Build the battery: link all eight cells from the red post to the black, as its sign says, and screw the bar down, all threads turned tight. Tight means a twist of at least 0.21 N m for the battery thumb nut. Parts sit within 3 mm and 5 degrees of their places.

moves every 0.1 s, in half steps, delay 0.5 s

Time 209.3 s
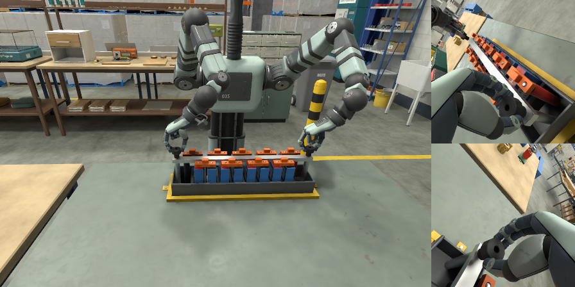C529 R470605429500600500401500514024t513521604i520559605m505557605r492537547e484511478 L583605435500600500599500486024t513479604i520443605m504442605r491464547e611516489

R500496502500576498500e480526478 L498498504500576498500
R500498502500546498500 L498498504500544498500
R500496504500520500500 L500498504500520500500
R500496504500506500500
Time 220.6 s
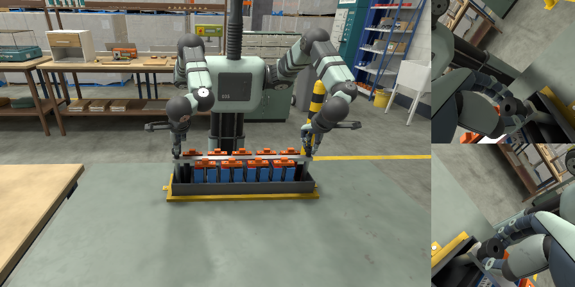C529 R470605429500600500486500599024t515521605i520558606m505557605r492536547e481529463 L583605435500600500513500401024t515481605i520443606m504444605r491464547e583524471

R500500504498472500500 L500500504500472500500i500499500
R500500502500440500500t500499500i500501500m500501500 L502502502500440500500t501500500
R500500502502410500500m500501500 L502500502500412502500t501500500i500499500m500499500
R502498504500400502500t500496500i500504500m500504500 L502498504500400502500t501504500i500495500m500496500
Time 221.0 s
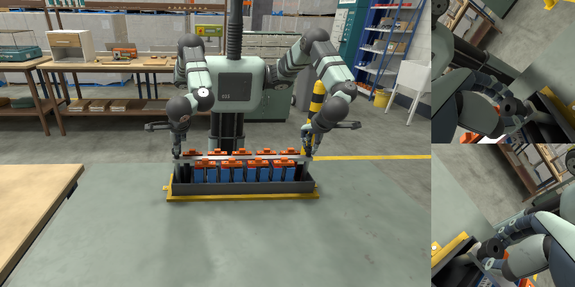C529 R470605429500600500486500599026t514520605i520559606m505557605r492536547e481529463 L583605435500600500514500401026t514481605i520443606m505443605r491464547e583523471

R500498504500398502500t499493500i500508499m500508499r500499504e526454546 L500498504500398502500t499507500i500491500m500491500r500501504
R496498502500398500500t499493499i500509498m500510499r500498505 L496498502500398500500m501490500
R496500502500398500500t499495500i500505499m500506500r500498506 L496498502500398500500m501493500r500501504
R496500502500398500500t499498500i500501500m500501500r500499504e492458544 L496498502500398500500t499501500m501498500r500501504
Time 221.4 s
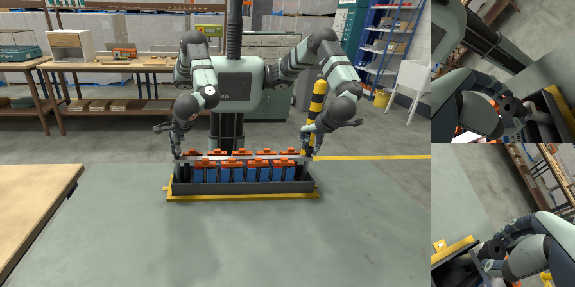C529 R470606429500600500454500589029t515518605i520561606m505559606r492536547e484526465 L583606435500600500545500411029t514483605i520441606m504442605r491464547e590523473

R496498502500400502500r500500503e476460540 L496498502500398502500m500501500r500501504
R496498502500398502500i500498500m500499500r500500502 L498498502498398502500r500501504
R496500500500398500500 L498498502498398500500
R498500500500398500500i500499500 L498498500500398500500
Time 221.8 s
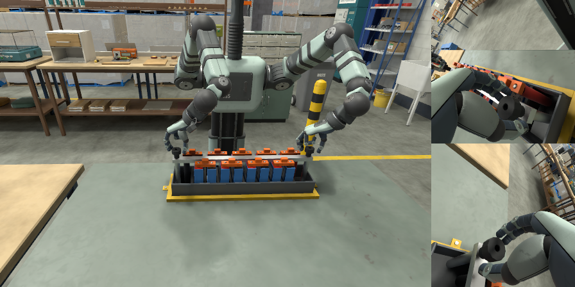C529 R470605429500600500405500531044t514512604i520569605m505568605r492534551e489516475 L583606435500600500595500469043t514489605i520433606m505432605r491465550e607520483

R496500500500398500500 L496498500500398500500e482472526
R496500500500400500500 L496496500500400500500
R496500500500402500500 L498496498500402500500
R496500500500404500500 L496498498500404500500e422470479
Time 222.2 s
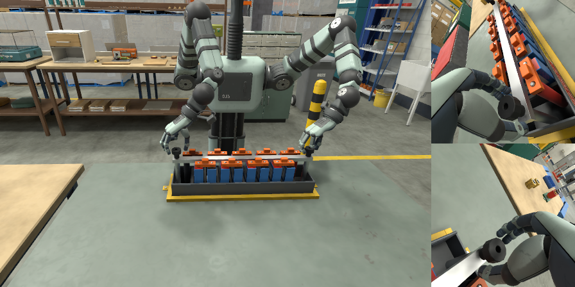C529 R470605429500600501411500454045t513511605i520568605m505568605r492534555e485506485 L583606435499600500589501546044t513489605i520433606m505432605r491466555e616514498

R496500502500406500500e374522517 L496500500500406500500e438488467
R500498502500404500500 L498498502500404502500e446504452
R502498502500398502500 L502498502498398502500e422506445
R502500502500396502500 L504498500498396500500
